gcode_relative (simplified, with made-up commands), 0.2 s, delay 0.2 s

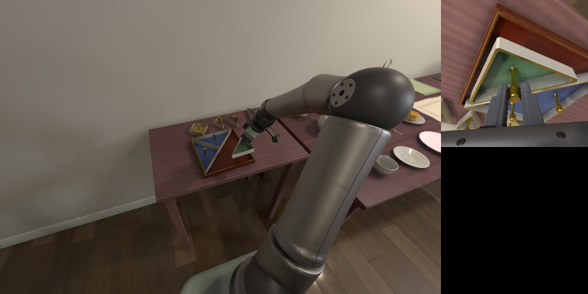R 535 -171 115, 34 23 -91, -57 82 0, 15. Camera 9 123 669, 67 -23 -70, -33 -94 0

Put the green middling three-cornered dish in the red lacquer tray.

G91 G1 X0.3 Y-0.1 Z-20.8 A0.0 B0.0 C0.0 S0.0
